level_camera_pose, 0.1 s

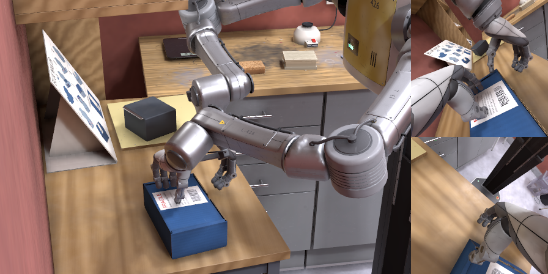R -14 853 1383, -49 85 -18, 81 52 27, 72, tips 11 7 134, 25 95 135, 6 95 135, -11 96 131. L -79 822 1268, -5 99 13, 39 14 -91, 43, tips 14 -22 134, 25 -81 136, 7 -81 135, -11 -81 131. Base. Camera 911, 0 47 88, 100 1 0
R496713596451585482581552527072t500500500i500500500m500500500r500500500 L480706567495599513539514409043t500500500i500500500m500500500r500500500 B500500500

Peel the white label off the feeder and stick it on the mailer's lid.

R496715596453587484582550528057t503520499m500501500 L480707567494599513539514409051t498509501i500499500
